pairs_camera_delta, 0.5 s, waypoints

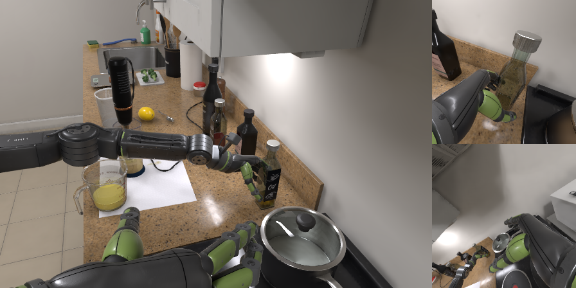R -26 80 307, 17 -20 97, 98 13 -14, 96, tips 15 -12 123, 21 106 124, 4 106 125, -13 107 122, -28 104 102. L 140 123 888, 59 81 1, -56 42 -71, 73, tips 15 -3 125, 21 -92 126, 4 -91 126, -12 -89 122, -28 -88 109. Camera 624, 3 -85 -52

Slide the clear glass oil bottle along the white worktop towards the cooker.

R: position x=+0 y=+1 z=+0 rotation rx=+0.0 ry=+0.0 rz=+0.0 | L: position x=+0 y=+0 z=+0 rotation rx=-0.1 ry=-0.4 rz=+0.1 grip=-13 thumb thumb_x=+0 thumb_y=-5 thumb_z=+0 index index_x=+0 index_y=+6 index_z=+0 middle middle_x=+0 middle_y=+10 middle_z=+0 ring ring_x=+0 ring_y=+10 ring_z=+0 little little_x=+0 little_y=+10 little_z=+0
